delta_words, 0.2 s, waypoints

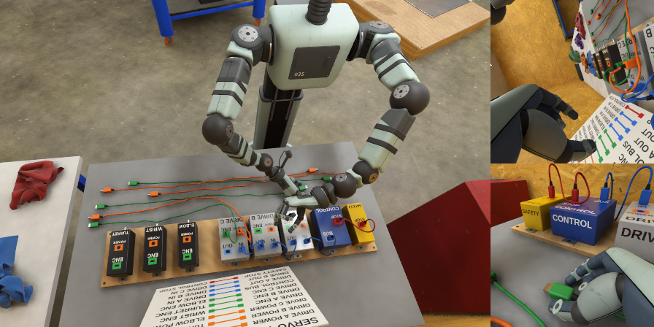R 264 947 424, 72 67 21, 27 0 -96, 15, tips 14 20 105, 13 58 105, 5 36 63, -8 34 56. L 140 727 208, -40 52 -75, 91 18 -36, 20, tips 12 -17 105, 12 -62 105, 5 -36 62, -8 -34 55. Base. Camera 1778, 4 87 49, 100 -4 0

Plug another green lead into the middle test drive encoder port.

R left 2 up 1 tipaway 0 close 2t498503499i499498500m500500500r500500500 L right 0 tipaway 0 open 1t500500500i500500500m500500499r500500500 B500500500
